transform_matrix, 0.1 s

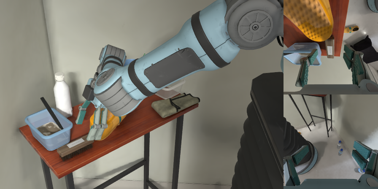R 421 -305 34, 26 73 -63, 93 -37 -4, 120. L 263 574 83, -21 34 -92, -73 -68 -9, 77. Camera -495 345 660, 86 7 -51, 9 -100 0
right matrix: 0.266 0.927 0.263 0.421 0.573 -0.372 0.731 -0.305 0.775 -0.044 -0.630 0.034; gripper: 0.120
left matrix: 0.652 -0.728 -0.210 0.263 -0.649 -0.680 0.342 0.574 -0.392 -0.087 -0.916 0.083; gripper: 0.077

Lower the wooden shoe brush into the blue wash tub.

right matrix: 0.265 0.927 0.264 0.420 0.572 -0.372 0.731 -0.306 0.776 -0.043 -0.629 0.028
left matrix: 0.652 -0.728 -0.211 0.263 -0.648 -0.680 0.343 0.574 -0.393 -0.087 -0.915 0.079
